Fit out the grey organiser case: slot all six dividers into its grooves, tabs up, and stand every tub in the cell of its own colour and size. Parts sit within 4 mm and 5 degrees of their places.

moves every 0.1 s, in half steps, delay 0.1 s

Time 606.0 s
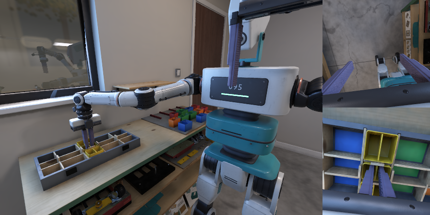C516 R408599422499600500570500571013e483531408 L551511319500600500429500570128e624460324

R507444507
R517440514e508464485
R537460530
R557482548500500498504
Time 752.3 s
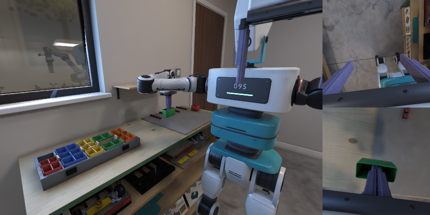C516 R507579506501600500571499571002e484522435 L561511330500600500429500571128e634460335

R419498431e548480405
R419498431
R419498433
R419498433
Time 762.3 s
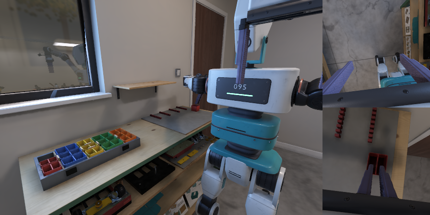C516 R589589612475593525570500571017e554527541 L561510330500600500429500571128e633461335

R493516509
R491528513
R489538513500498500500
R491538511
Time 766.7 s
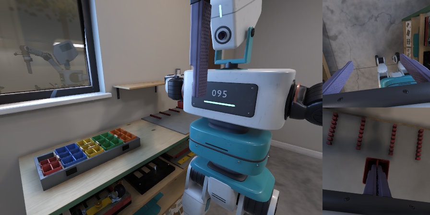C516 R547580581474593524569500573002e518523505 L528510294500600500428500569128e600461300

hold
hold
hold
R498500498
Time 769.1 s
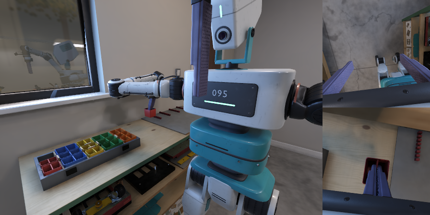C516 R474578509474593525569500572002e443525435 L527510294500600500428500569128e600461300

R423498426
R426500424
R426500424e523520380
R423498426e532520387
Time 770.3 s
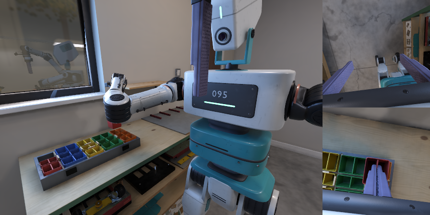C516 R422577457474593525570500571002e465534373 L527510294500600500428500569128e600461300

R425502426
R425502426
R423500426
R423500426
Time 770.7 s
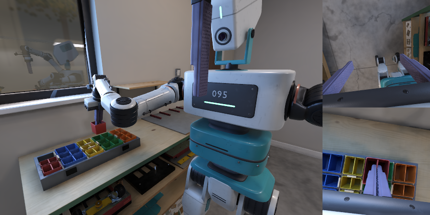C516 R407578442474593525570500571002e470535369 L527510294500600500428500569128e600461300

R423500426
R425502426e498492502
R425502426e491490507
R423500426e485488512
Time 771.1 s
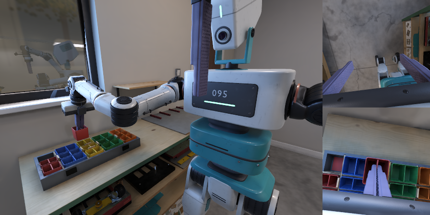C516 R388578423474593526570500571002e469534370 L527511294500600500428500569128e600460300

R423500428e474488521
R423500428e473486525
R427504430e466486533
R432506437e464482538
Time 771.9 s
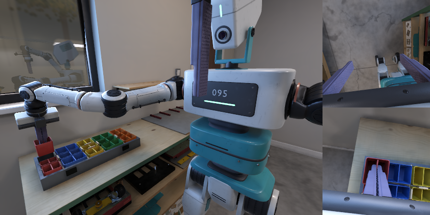C516 R366583403474593525570501571002e458531380 L527511294500600500428500569128e600461300

hold
R500498500
R500500500
R500504502498502498500
R498508504496502496500
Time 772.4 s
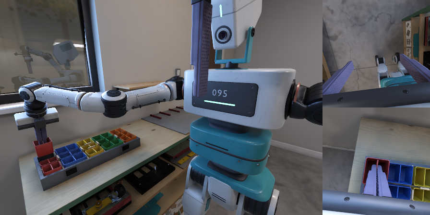C516 R366583403475594524571501571002e458531381 L527511294500600500428500569128e600461300

R498508502
R500506500
R500512498
R500520500
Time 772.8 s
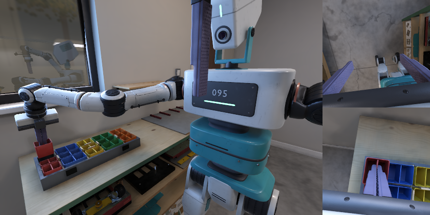C516 R366585403475594524571501571002e457531382 L527510294500600500428500569128e600461300

R500524502
R500524500
R500528500
R500532500
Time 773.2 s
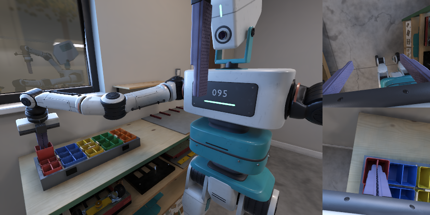C516 R366592403475594524571501571002e457534383 L527510294500600500428500569128e600461300

R500534500
R500534500
R500532500
R500530500
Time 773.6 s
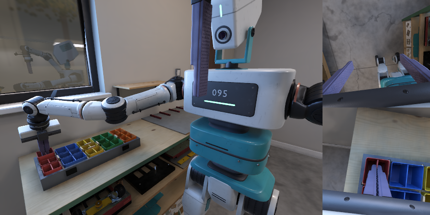C516 R366598403476594524571501571002e458538383 L527510294500600500428500569128e600461300

R500518500
hold
hold
R500502500500500500511
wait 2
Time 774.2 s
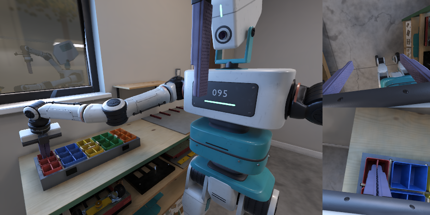C516 R366600403475594524571501571002e458539383 L527510294500600500428500569128e600461300

hold
hold
hold
R502492498
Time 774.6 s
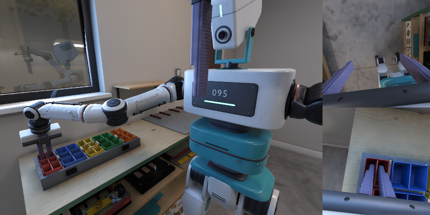C516 R366601403475594524571501571013e458539383 L527510294500600500428500569128e600461300

R505478494
R509460489
R516442484
R527438475e524470464
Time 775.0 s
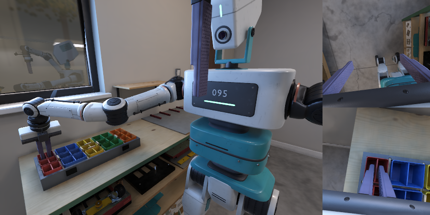C516 R368592401475594524571501571013e460536380 L527510294500600500428500569128e600461300

R538444464
R547450455500500500527
R552456449
R554462447
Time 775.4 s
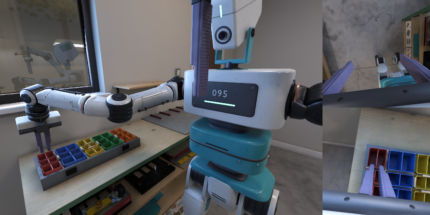C516 R376582393475594523570502571014e469532369 L527510294500600500428500569128e600461300

R554464447
R554464447
R552464449e544480468
R543468458
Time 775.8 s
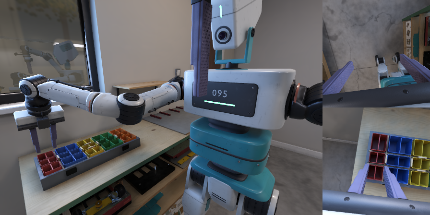C516 R388574381474594523570501571040e479529361 L527510294500600500428500569128e600461300

R531478469
R518488482
hold
hold
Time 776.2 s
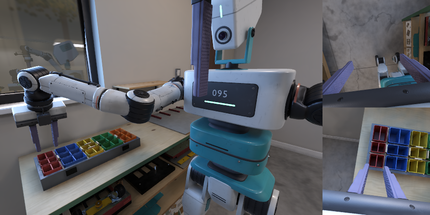C516 R394569375475594523571501571040e483528359 L527510294500600500428500569128e600461300

hold
R500500500
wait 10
R502500500
hold
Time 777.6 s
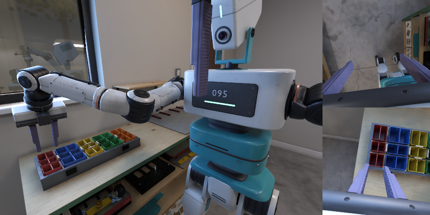C516 R394569375475594523571501571040e483528359 L527510294500600500428500569128e600461300

R500500500
hold
hold
hold
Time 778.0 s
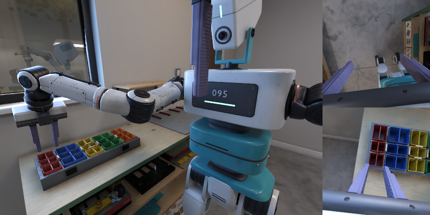C516 R395569375475594524571501571040e483528359 L527510294500600500428500569128e600461300

done
